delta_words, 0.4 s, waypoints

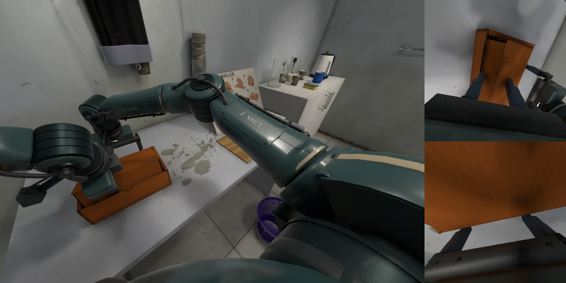R -330 366 387, -12 98 17, -82 -1 -57, 110. L -278 318 243, -28 87 40, -51 -49 71, 47. Base. Head -35 37. Camera 436, 0 61 79, 100 0 0

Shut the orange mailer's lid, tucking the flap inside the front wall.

R right 0 tipaway 0 L right 8 down 18 near 11 tipnear 4 tipright 2 open 35 B500500500
